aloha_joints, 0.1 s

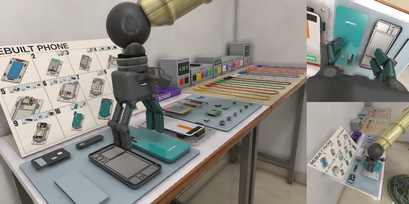R joints 137 14 47 99 -44 -65 57, 705 27 932, 0 0 -100, 3 100 0, 87. Torso joints 442. Camera 370 319 1140, 67 -69 -29, -73 -68 -7
[2.394, 0.251, 0.829, 1.731, -0.765, -1.126, 1.001, 0.77, 0.442]

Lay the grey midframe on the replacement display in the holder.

[2.381, 0.194, 0.854, 1.704, -0.744, -1.117, 1.031, 0.77, 0.442]
